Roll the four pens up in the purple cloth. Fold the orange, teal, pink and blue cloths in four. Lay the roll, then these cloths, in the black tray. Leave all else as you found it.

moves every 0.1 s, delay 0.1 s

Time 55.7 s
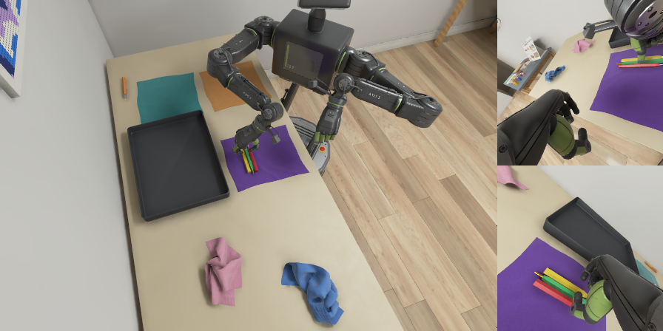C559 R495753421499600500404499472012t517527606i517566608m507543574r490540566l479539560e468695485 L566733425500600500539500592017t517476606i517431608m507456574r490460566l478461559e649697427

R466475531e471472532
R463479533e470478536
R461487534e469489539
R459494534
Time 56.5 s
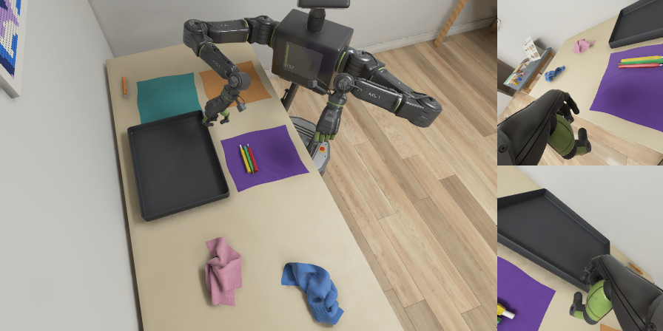C559 R463742448500600500404500472014t517527606i517567608m506543574r490540566l479539560e443686518 L566733425500600500539500592017t517476606i517431608m507456574r490460566l478461559e649697427

R457500533e485504549
R458500533e488508549
R458500533500501500500e491510549
R458499532e495510547
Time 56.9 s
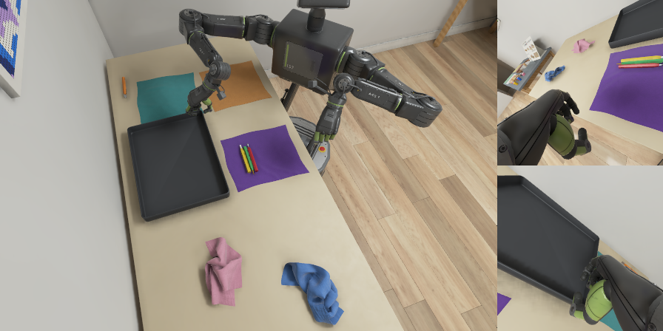C559 R444742462500600500404500472014t517527606i517567608m506543574r490540566l479539560e436689540 L566733425500600500539500592017t517476606i517431608m507456574r490460566l478461559e649697427

R457500531e498511545
R457500531
R457499530
R457500530
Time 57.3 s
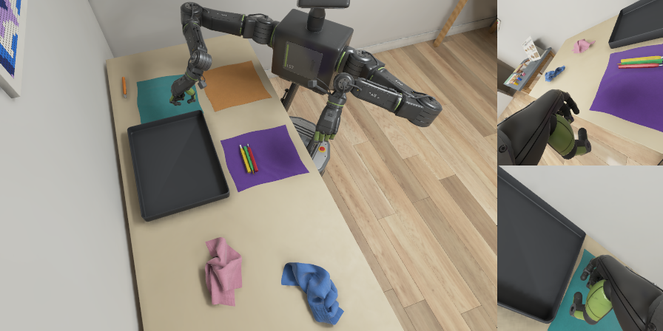C559 R426742476500600500404500472014t517527606i517567608m506543574r490540566l479539560e435694560 L565733425500600500539500592017t517476606i517431608m507456574r490460566l478461559e649697427

R457500530
R455500529
R455500528
R456501528
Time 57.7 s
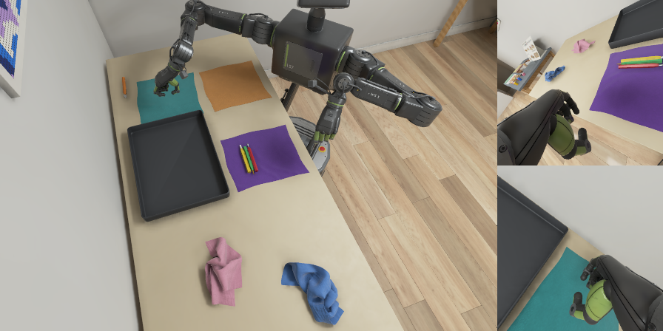C559 R404743491501600500404501472014t517527606i517567608m506543574r490540566l479539560e438700576 L565733425500600500539500592017t517476606i517431608m507456574r490460566l478461559e649697427

R456501527
R455501526
R454501525
R454501525
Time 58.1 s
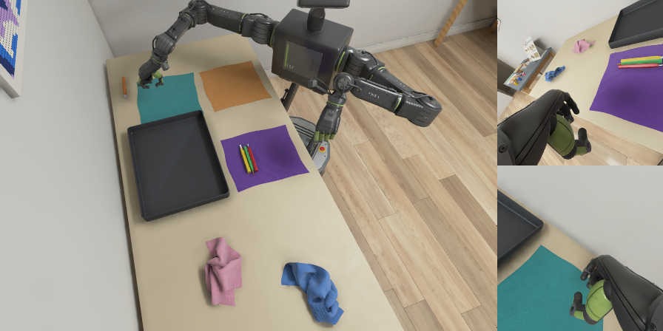C559 R386744501501600500404501472014t517527606i517567608m506543574r490540566l479539560e440702580 L565733425500600500539500592017t517476606i517431608m507456574r490460566l478461559e649697427

R453502524
R453504522
R453509520e495494484
R454515517e493493477 Le499503499
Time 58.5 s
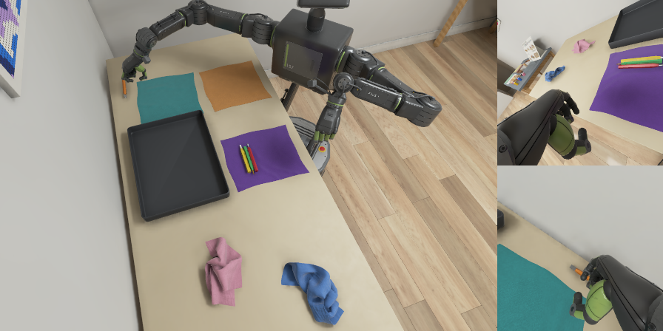C559 R365745512501600500404501472014t517527606i517567608m506543574r490540566l479539560e439702578 L565733425500600500539500592017t517476606i517431608m507456574r490460566l478461559e649697427

R459516514
R469512510
R481507505
R493502501
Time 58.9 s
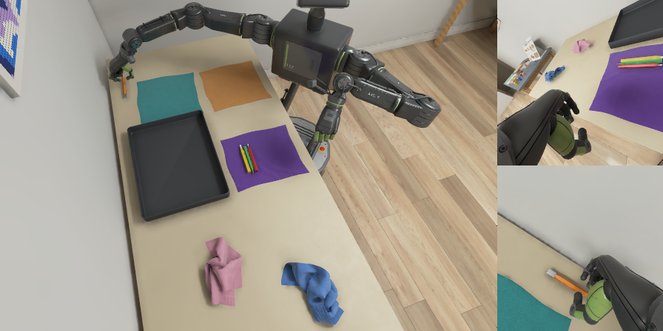C559 R348752519501600500404501472014t517527606i517567608m506543574r490540566l479539560e436701568 L565733425500600500539500592017t517476606i517431608m507456574r490460566l478461559e649697427

hold
hold
hold
hold
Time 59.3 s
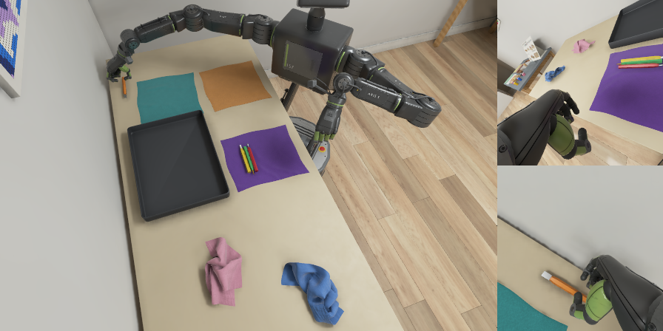C559 R346753520500600500404500472014t517527606i517567608m506543574r490540566l479539560e435701565 L565733425500600500539500592017t517476606i517431608m507456574r490460566l478461559e649697427

hold
R502499499
hold
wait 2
R501503500
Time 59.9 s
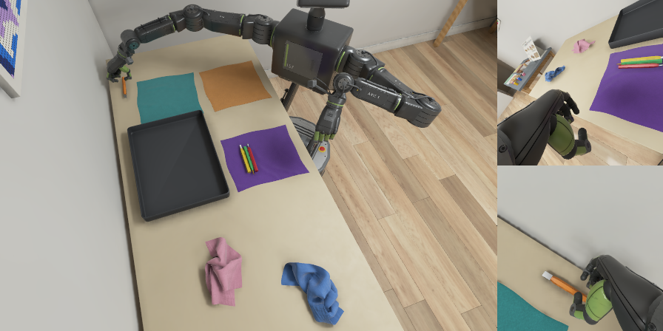C559 R346753519500600500404500472014t517527606i517567608m506543574r490540566l479539560e435701566 L565733425500600500539500592017t517476606i517431608m507456574r490460566l478461559e649697427

R501509500
R500515500500499500500
R499518500500498500500
R500517500
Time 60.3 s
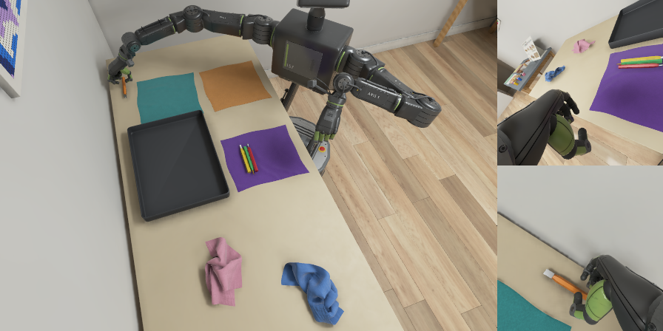C559 R346758519500600500404500472014t517527606i517567608m506543574r490540566l479539560e435703564 L565733425500600500539500592017t517476606i517431608m507456574r490460566l478461559e649697427

R501512500
R501508500
R501506500
R501504500
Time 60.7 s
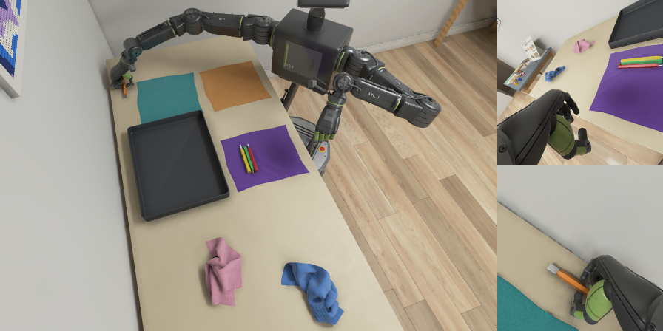C559 R345764519500600500404500471014t517527606i517567608m506543574r490540566l479539560e435704564 L565733425500600500539500592017t517476606i517431608m507456574r490460566l478461559e649697427

R501503500
hold
R502503500
hold
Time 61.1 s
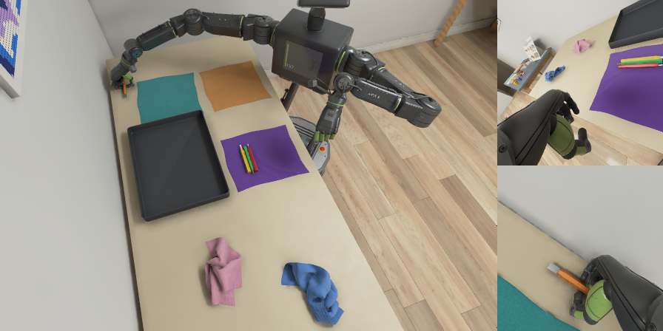C559 R345764519500600500404500471014t517527606i517567607m506543574r490540566l479539560e435705563 L566733425500600500539500592017t517476606i517431608m507456574r490460566l478461559e649697427

hold
Rt500504501i500496502
Ri500496501
hold
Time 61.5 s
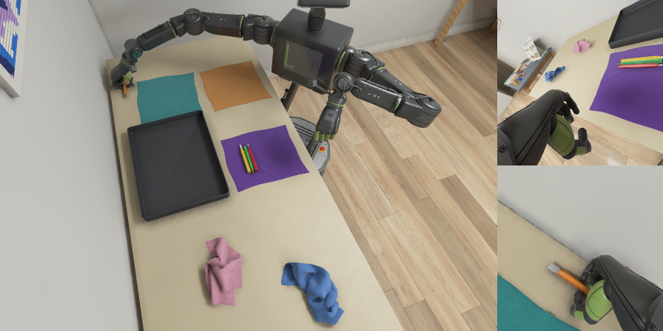C559 R345764519499600500404499471011t517528606i518566607m506543574r490540566l479539560e435705564 L566733425500600500539500592017t517476606i517431608m507456574r490460566l478461559e649697427

R501503501t501503500i501496501
Ri501496501
Rt500498500i500496501
Rt500496500i500496501
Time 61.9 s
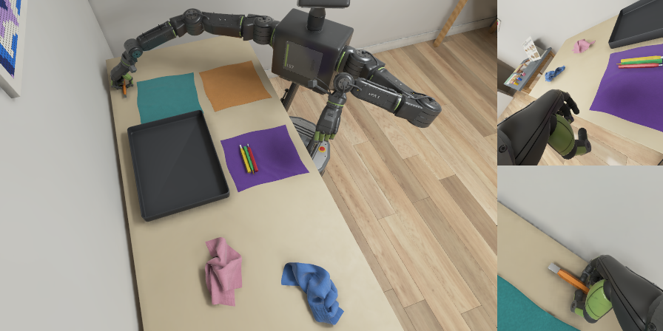C559 R345764519500600499404499471006t518532606i519561607m507543574r490540566l479539560e435705564 L566733425500600500539500592017t517476606i517431608m507456574r490460566l478461559e649697427

Ri500496501
Ri500496501
Ri500496501
Ri500496501
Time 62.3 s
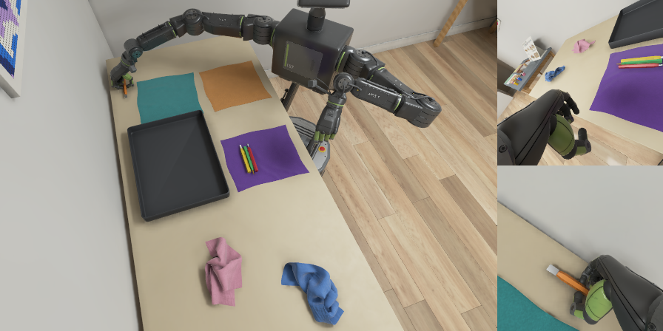C559 R345764519499600499404499471007t517528606i519557607m507543574r490540566l479539560e435705563 L565733425500600500539500592017t517476606i517431608m507456574r490460566l478461559e649697427

Ri500496501
Rt500502500i500501500
Rt500504499i500499499m500500498r500501498l500500498
Rt500505499m500500497r500500497l501500497
